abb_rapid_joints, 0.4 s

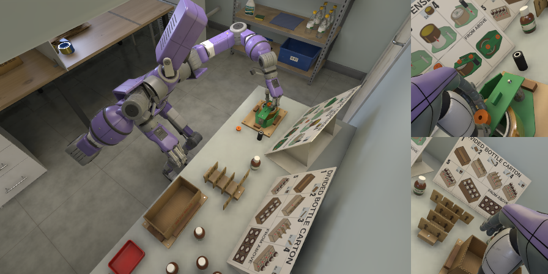R joints 150 83 -68 127 94 -98 44, 409 -305 238, 0 0 -100, 100 0 0, 96, tips 15 -12 123, 21 106 124, 4 106 125, -13 107 122. L joints 153 72 -111 109 92 -55 11, 546 276 91, -1 0 -100, -90 44 1, 18, tips 15 -31 124, 23 -64 125, 6 -64 125, -10 -41 58. Torso joints 260. Base. Camera 794 -569 935, -38 46 -81, 80 60 -3
T_ROB_R: MoveAbsJ [150.2,82.8,-68.3,127.1,93.9,-97.9,44.4], vmax, fine, tool0;
T_ROB_R: g_MoveTo 96.0;
T_ROB_R: Set_thumb [15.0,-12.0,123.1];
T_ROB_R: Set_index [21.1,105.6,124.2];
T_ROB_R: Set_middle [4.0,106.3,125.3];
T_ROB_R: Set_ring [-12.5,106.7,121.6];
T_ROB_L: MoveAbsJ [153.4,71.6,-111.4,108.8,92.5,-55.3,11.5], vmax, fine, tool0;
T_ROB_L: g_MoveTo 18.1;
T_ROB_L: Set_thumb [15.0,-30.6,124.0];
T_ROB_L: Set_index [23.3,-63.7,124.7];
T_ROB_L: Set_middle [6.4,-63.7,124.8];
T_ROB_L: Set_ring [-9.8,-40.9,57.5];
Set_torso [260.5];
Set_base [0.0,0.0,0.0];

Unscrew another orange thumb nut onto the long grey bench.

T_ROB_R: MoveAbsJ [150.3,82.6,-68.1,127.0,94.0,-98.0,44.4], vmax, fine, tool0;
T_ROB_R: Set_thumb [14.9,-12.0,123.1];
T_ROB_L: MoveAbsJ [145.5,64.3,-101.2,117.4,64.5,-82.2,76.7], vmax, fine, tool0;
T_ROB_L: g_MoveTo 3.4;
T_ROB_L: Set_thumb [18.4,-55.7,114.6];
T_ROB_L: Set_index [21.5,-51.3,120.8];
T_ROB_L: Set_middle [5.4,-50.9,119.7];
T_ROB_L: Set_ring [-9.8,-41.4,57.0];
Set_torso [259.4];
